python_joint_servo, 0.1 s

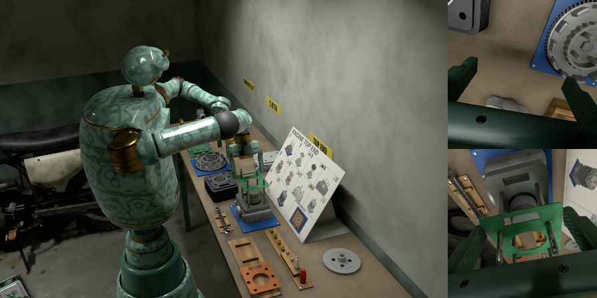R joints 104 -16 -113 74 -117 108 -54, 425 61 168, 11 -36 -93, 96 28 0, 99. L joints 43 80 -53 132 -137 100 39, 328 344 134, 1 -1 -100, -35 94 -1, 110. Torso joints 353. Base. Camera 380 -1330 976, -3 89 -45, 100 0 -6
right.servo_j([1.816, -0.273, -1.975, 1.288, -2.046, 1.884, -0.941])
right.gripper.move(0.099)
left.servo_j([0.752, 1.399, -0.923, 2.299, -2.393, 1.742, 0.688])
left.gripper.move(0.110)
torso.move(0.353)
base.move(0.000, 0.000, 0.000)

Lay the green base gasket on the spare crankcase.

right.servo_j([1.731, -0.281, -1.991, 1.257, -2.105, 1.860, -0.922])
right.gripper.move(0.094)
left.servo_j([0.751, 1.400, -0.923, 2.298, -2.393, 1.741, 0.688])
